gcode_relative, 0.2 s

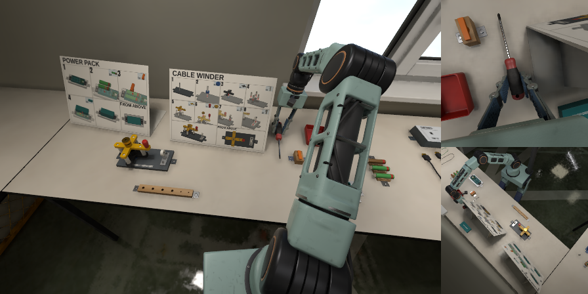R 591 -173 839, -15 14 -98, 18 98 11, 31. Base. Camera -2 130 1427, 65 -4 -76, -6 -100 0

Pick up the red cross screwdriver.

G91 G1 X-20.5 Y-3.3 Z32.8 A0.9 B0.2 C2.9 S1.5
